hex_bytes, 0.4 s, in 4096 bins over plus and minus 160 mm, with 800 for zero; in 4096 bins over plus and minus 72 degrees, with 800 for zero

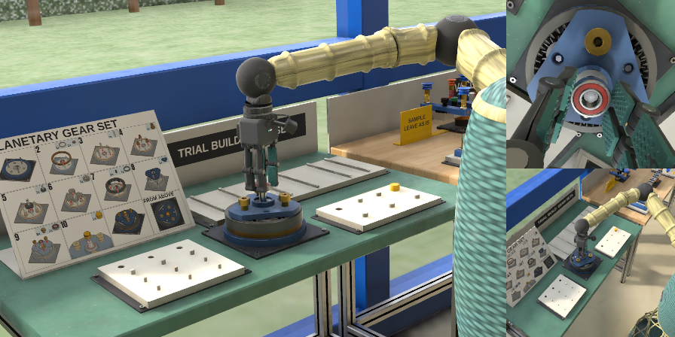R -8 486 1563, 0 100 1, -52 0 -85, 37. Camera 615, -2 28 96, 100 6 0

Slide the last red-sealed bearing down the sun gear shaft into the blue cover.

7FE7FD7FD801804800890
